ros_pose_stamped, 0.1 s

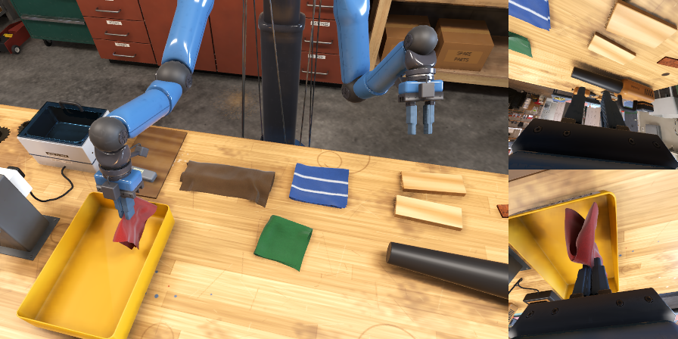R 765 -288 1046, 27 -3 -96, 9 100 -1, 6. L 461 423 1115, 70 12 -71, -17 98 0, 30. Camera 1181 131 1799, -61 -13 -78, -16 99 -4
right_pose: {position: {x: 0.7647, y: -0.2883, z: 1.0458}, orientation: {x: 0.046, y: 0.989, z: -0.009, w: 0.139}}
right_gripper: {position: 0.0064}
left_pose: {position: {x: 0.4613, y: 0.4227, z: 1.1146}, orientation: {x: -0.081, y: 0.920, z: 0.032, w: 0.382}}
left_gripper: {position: 0.0302}

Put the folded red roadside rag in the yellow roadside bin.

right_pose: {position: {x: 0.7638, y: -0.2898, z: 1.0312}, orientation: {x: 0.047, y: 0.989, z: -0.010, w: 0.140}}
right_gripper: {position: 0.0063}
left_pose: {position: {x: 0.4612, y: 0.4231, z: 1.1144}, orientation: {x: -0.081, y: 0.920, z: 0.032, w: 0.382}}
